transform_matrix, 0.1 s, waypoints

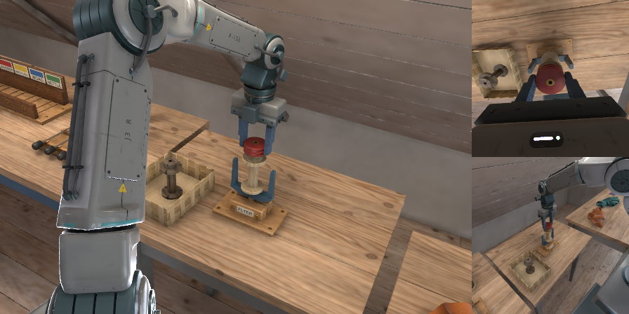R 584 138 207, 0 0 -100, 11 -99 0, 53. Camera -113 -314 720, 68 49 -55, 61 -79 4
matrix: 0.994 0.112 0.002 0.584 0.112 -0.994 -0.001 0.138 0.002 0.001 -1.000 0.207; gripper: 0.053

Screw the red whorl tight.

matrix: 0.989 0.148 0.002 0.584 0.148 -0.989 -0.001 0.139 0.002 0.001 -1.000 0.208; gripper: 0.064
